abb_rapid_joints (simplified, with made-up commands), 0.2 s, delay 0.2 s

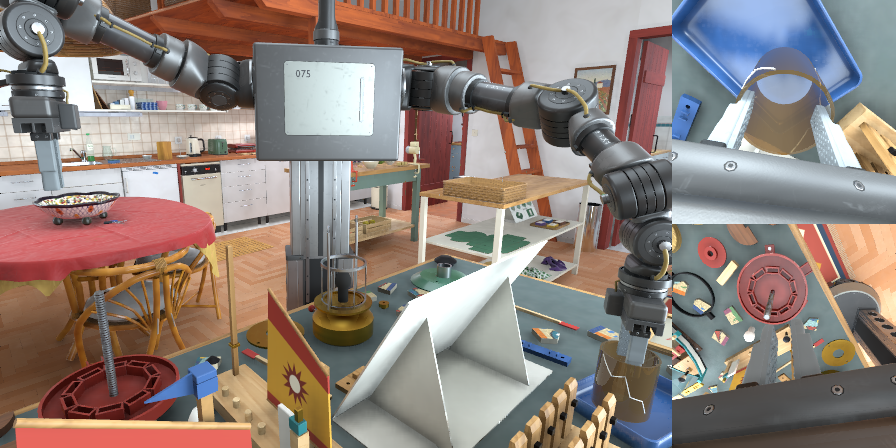R joints 130 56 -132 102 -78 20 27, 482 -444 401, 0 0 -100, -97 -23 0, 15. L joints 82 30 -126 46 -55 20 -8, 618 458 105, -1 -1 -100, 84 -55 0, 57. Torso joints 907. Base. Camera 1167 -105 490, -96 13 -24, 14 99 0
T_ROB_R: MoveAbsJ [129.9,55.8,-131.5,101.7,-78.2,19.9,26.6], v10, fine, tool0;
T_ROB_R: g_MoveTo 15.0;
T_ROB_L: MoveAbsJ [81.9,30.0,-125.8,46.3,-55.1,20.3,-8.1], v10, fine, tool0;
T_ROB_L: g_MoveTo 57.3;
Set_torso [907.2];
Set_base [0.0,0.0,0.0];

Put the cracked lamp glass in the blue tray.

T_ROB_R: MoveAbsJ [129.9,55.8,-131.5,101.7,-78.1,19.9,26.5], v10, fine, tool0;
T_ROB_L: MoveAbsJ [80.3,29.0,-126.1,43.7,-54.0,21.0,-8.6], v60, fine, tool0;
T_ROB_L: g_MoveTo 60.4;
Set_base [0.1,0.0,0.0];
